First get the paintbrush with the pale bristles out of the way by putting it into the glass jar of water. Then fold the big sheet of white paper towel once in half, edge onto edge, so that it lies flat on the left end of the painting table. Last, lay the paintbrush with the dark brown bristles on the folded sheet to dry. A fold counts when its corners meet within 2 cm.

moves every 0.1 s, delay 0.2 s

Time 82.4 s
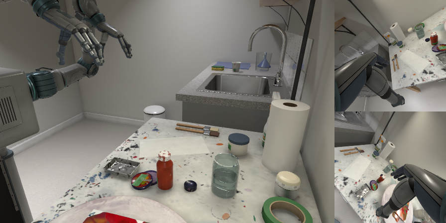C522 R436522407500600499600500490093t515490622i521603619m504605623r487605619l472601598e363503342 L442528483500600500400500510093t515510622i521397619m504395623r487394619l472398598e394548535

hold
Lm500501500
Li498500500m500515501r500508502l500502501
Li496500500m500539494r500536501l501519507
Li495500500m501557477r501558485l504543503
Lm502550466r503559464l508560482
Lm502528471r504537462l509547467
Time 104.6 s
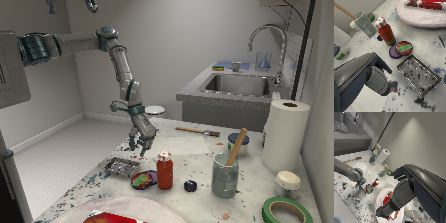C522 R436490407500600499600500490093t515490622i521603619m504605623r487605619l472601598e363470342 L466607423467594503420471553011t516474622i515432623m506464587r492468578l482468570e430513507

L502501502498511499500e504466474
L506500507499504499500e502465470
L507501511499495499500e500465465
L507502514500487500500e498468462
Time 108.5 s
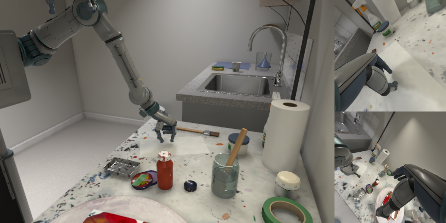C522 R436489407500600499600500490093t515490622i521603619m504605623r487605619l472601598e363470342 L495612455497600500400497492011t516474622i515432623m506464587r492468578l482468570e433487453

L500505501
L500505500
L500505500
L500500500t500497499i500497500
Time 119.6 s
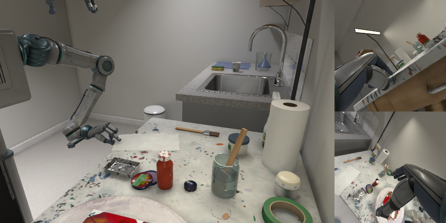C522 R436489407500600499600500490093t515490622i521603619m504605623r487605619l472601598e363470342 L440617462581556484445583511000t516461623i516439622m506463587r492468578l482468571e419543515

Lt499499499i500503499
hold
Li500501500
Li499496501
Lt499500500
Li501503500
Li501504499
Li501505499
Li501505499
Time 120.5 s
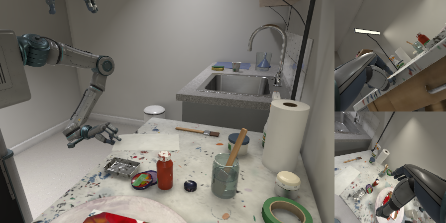C522 R436489407500600499600500490093t515490622i521603619m504605623r487605619l472601598e363470342 L440617462581556484445583511000t515461622i516439622m506464587r492468578l482468571e419543515

Li500504499
hold
L500499500i500503499
L500498500
L500498500
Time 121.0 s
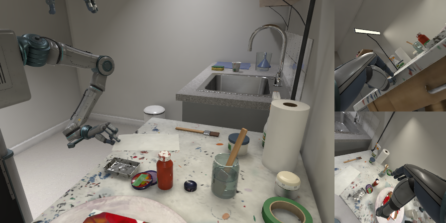C522 R436489407500600499600500490093t515490622i521603619m504605623r487605619l472601598e363470342 L440617462581556484445583511000t515462623i517445621m506464587r492468578l482468571e419543515

L500498500
L501497500
L501497500
L500498500t500495498i500498500
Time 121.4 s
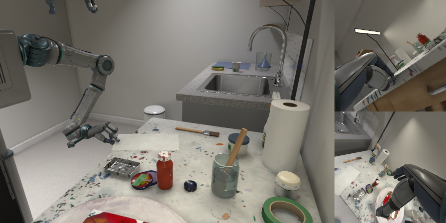C522 R436489407500600499600500490093t515490622i521603619m504605623r487605619l472601598e363470342 L439616462581556484445583511000t515462623i517447620m506464587r492468578l482468571e418543515

L500498500t501489496i501505499m500501497r500501497l501500498
Lt502483493i502512496m500502496r500501496l502501496
Lt502482492i502514495m500502496r500501496
Lt502480492i503515494m500502496r500501496l502500496
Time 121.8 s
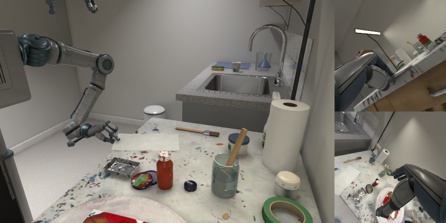C522 R436489407500600499600500490093t515490622i521603619m504605623r487605619l472601598e363470342 L440615462581556484445583511000t515460622i517446620m506464587r492469578l482468570e418542516

Lt502479491m500502496r500501496l502500496
Li503515494m500502496r500501496l501501496
Lm500502496r500501496l501501496
Lt502479491m500502496r500501496l501501496
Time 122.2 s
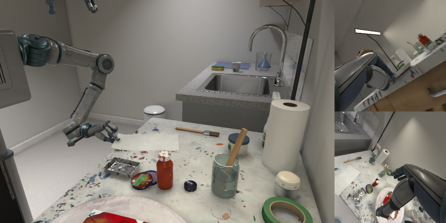C522 R436489407500600499600500490093t515490622i521603619m504605623r487605619l472601598e363470342 L440615462581556484445583511000t515459622i517447620m506464584r492470573l483469565e418542516

Lm501501496r500501496
Li503516493m501501496r500501496l500500498
Lm501501496r500501496l500499499
Lm500501496r500500496l500499499
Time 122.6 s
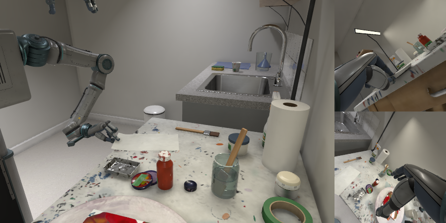C522 R436489407500600499600500490093t515490622i521603619m504605623r487605619l472601598e363470342 L440615462581556484445583511000t515459622i517447620m506465581r492471569l484470560e418542516

Lm500501496l500499499
Lm500501496
Lm500501496r499499498
Lm500501496
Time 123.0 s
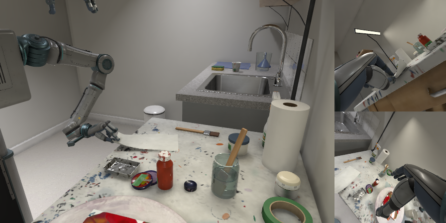C522 R436489407500600499600500490093t515490622i521603619m504605623r487605619l472601598e363470342 L440615462581556484445583511000t515458622i517447620m506465578r492472565l483470557e418542516

Lm500501496
Lm500501496r500500498
hold
Lm501501497
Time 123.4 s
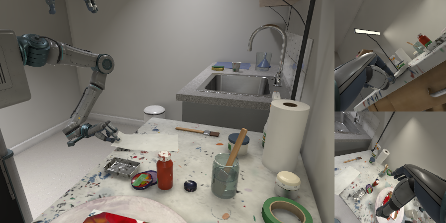C522 R436489407500600499600500490093t515490622i521603619m504605623r487605619l472601598e363470342 L440615462581556484445583511000t514458622i517447620m506466574r492471564l483469557e418542516

hold
hold
Lm500501498
hold
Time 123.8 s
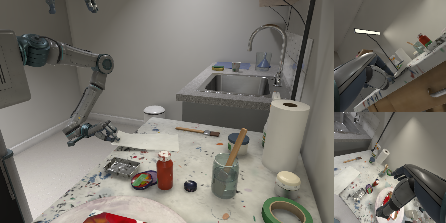C522 R436489407500600499600500490093t515490622i521603619m504605623r487605619l472601598e363470342 L440615462581556484445583511000t513458622i517447620m507466571r492471564l483469557e418542516

hold
hold
hold
hold
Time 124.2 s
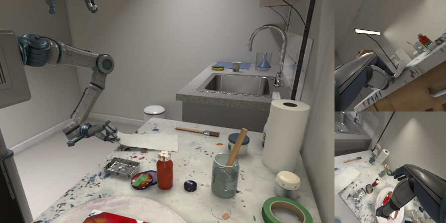C522 R436489407500600499600500490093t515490622i521603619m504605623r487605619l472601598e363470342 L440615462581556484445583511000t514458622i517447620m507467571r492471564l483469557e418542516

hold
hold
hold
hold
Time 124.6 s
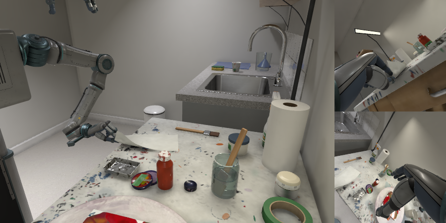C522 R436489407500600499600500490093t515490622i521603619m504605623r487605619l472601598e363470342 L440615462581556484445583511000t514458622i518447620m507467571r492471564l483469557e418542516

L500497500
L501494500500500501500
L502487500500501502500
L505479500500501502500
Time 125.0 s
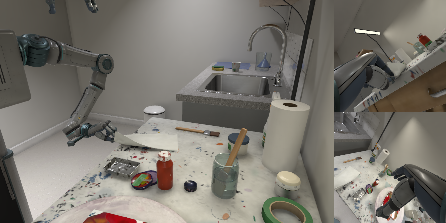C522 R436489407500600499600500490093t515490622i521603619m504605623r487605619l472601598e363470342 L440614462581556484445583511000t514458622i518447620m507467571r492471564l483469557e418540517

L510472500500500503500
L514467499500500504500
L517467499500500505500
L517470499500500505500
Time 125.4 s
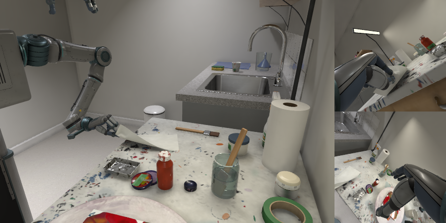C522 R436490407500600499600500491093t515490622i521603619m504605623r487605619l472601598e363470342 L442606462579559483442581512000t514458622i518447620m507467571r492471564l483469557e413532524

L514477500500500504500
L510485500
L505494500500501501500
hold
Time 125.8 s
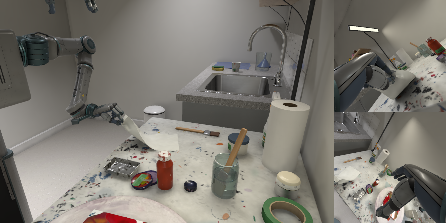C522 R435489407500600499600500491093t515490622i521603619m504605623r487605619l472601598e363470342 L449593462574565484436576512000t514458622i518447620m507467571r492471564l483469557e389522536

hold
L500500500
hold
hold
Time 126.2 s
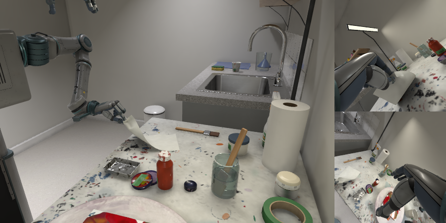C522 R436489407500600499600500490093t515490622i521603619m504605623r487605619l472601598e363470342 L450592462574566483436575512000t514458622i518447620m507467571r492471564l483469557e388522537

hold
hold
hold
hold
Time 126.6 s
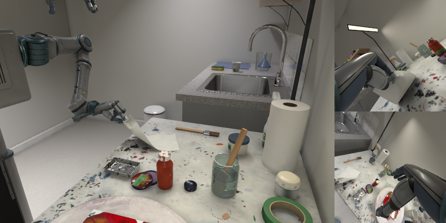C522 R436489407500600499600500490093t515490622i521603619m504605623r487605619l472601598e363470342 L450592462574565483436576512000t514458622i518448620m507467571r492471564l483469557e389522537

hold
hold
hold
hold
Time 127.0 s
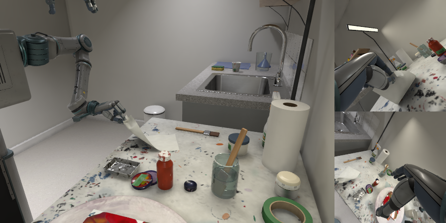C522 R436489407500600499600500490093t515490622i521603619m504605623r487605619l472601598e363470342 L450592462574565483436576512000t513458622i518448620m507467571r492471564l483469557e389522537

hold
hold
hold
hold
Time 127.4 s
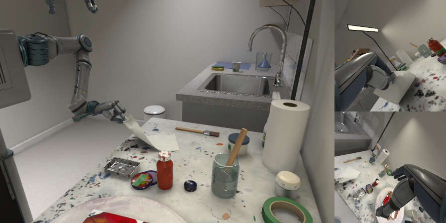C522 R436489407500600499600500490093t515490622i521603619m504605623r487605619l472601598e363470342 L450592462574565483436576512000t513458622i518448620m507467571r492471564l483469557e389522537

hold
hold
hold
hold
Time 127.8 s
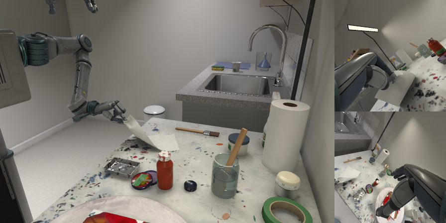C522 R436489407500600499600500490093t515490622i521603619m504605623r487605619l472601598e363470342 L450592462574565483436576512000t513458622i518448620m507467571r492471564l483469557e389522537

hold
hold
hold
hold
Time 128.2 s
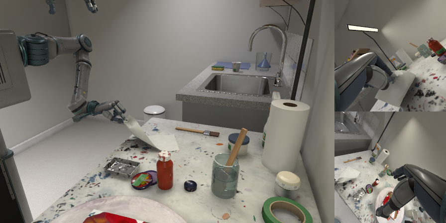C522 R436489407500600499600500490093t515490622i521603619m504605623r487605619l472601598e363470342 L450592462574565483436576512000t513458622i518448620m507467571r492471564l483469557e389522537

hold
hold
hold
hold
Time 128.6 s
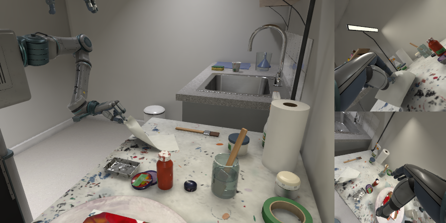C522 R436489407500600499600500490093t515490622i521603619m504605623r487605619l472601598e363470342 L450592462574565483436576512000t513458622i518448620m507467571r492471564l483469557e389522537

hold
hold
hold
hold
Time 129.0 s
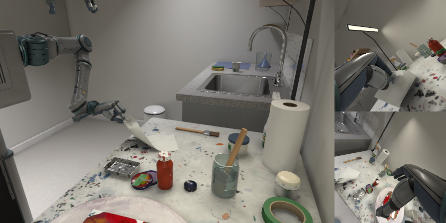C522 R436489407500600499600500490093t515490622i521603619m504605623r487605619l472601598e363470342 L450592462574565483436576512000t513458622i518448620m507467570r492471564l483469557e389522537

hold
hold
hold
hold
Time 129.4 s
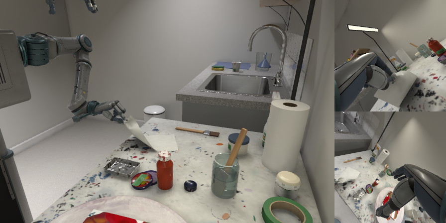C522 R436489407500600499600500490093t515490622i521603619m504605623r487605619l472601598e363470342 L450592462574565483436576512000t513458622i518448620m507467570r492471564l483469557e389522537

hold
hold
hold
hold
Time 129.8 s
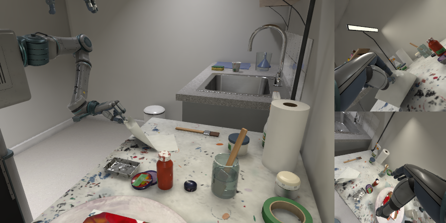C522 R436489407500600499600500490093t515490622i521603619m504605623r487605619l472601598e363470342 L450592462574565483436576512000t513458622i518448620m507467570r492471564l483469557e389522537

hold
hold
hold
hold
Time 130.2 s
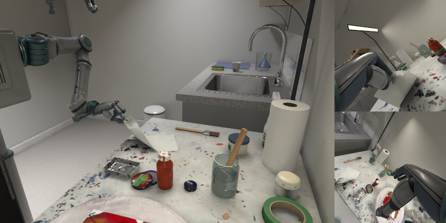C522 R436489407500600499600500490093t515490622i521603619m504605623r487605619l472601598e363470342 L450592462574565483436576512000t513458622i518448620m507467570r492471564l483469557e389522537

hold
hold
hold
hold
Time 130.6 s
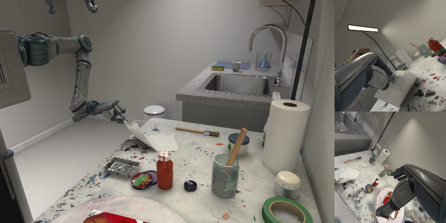C522 R436489407500600499600500490093t515490622i521603619m504605623r487605619l472601598e363470342 L450592462574565483436576512000t513458622i518448620m507467570r492471564l483469557e389522537

hold
hold
hold
hold
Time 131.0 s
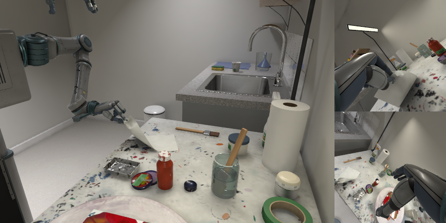C522 R436489407500600499600500490093t515490622i521603619m504605623r487605619l472601598e363470342 L450592462574565483436576512000t513458622i518448620m507467570r492471564l483469557e389522537

hold
hold
hold
hold
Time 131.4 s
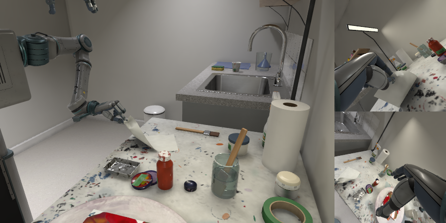C522 R436489407500600499600500490093t515490622i521603619m504605623r487605619l472601598e363470342 L450592462574565483436576512000t513458622i518448620m507467570r492471564l483469557e389522537

hold
hold
hold
hold
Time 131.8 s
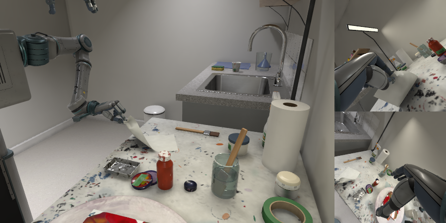C522 R436489407500600499600500490093t515490622i521603619m504605623r487605619l472601598e363470342 L450592462574565483436576512000t513458622i518448620m507467570r492471564l483469557e389522537

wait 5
Ri499500500m500495501r500499500
Ri497500500m500474499r500482503l500494503
Ri495500500m501447484r501452496l501474507
Rm502442468r502438475l507445495
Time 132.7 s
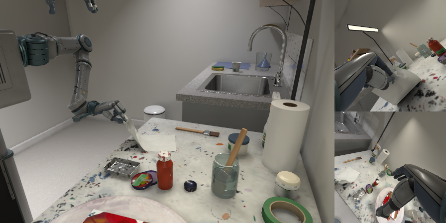C522 R436489407500600499600500490093t515490622i521603619m504604623r487605619l472601598e363470342 L450592462574565483436576512000t513458622i518448620m507467570r492471564l483469557e389522537

Ri497500500m502461467r503449462l509442475
Rr503473464l507461467
Rm501495491r501492484l503486478
Rr501498495l503496490
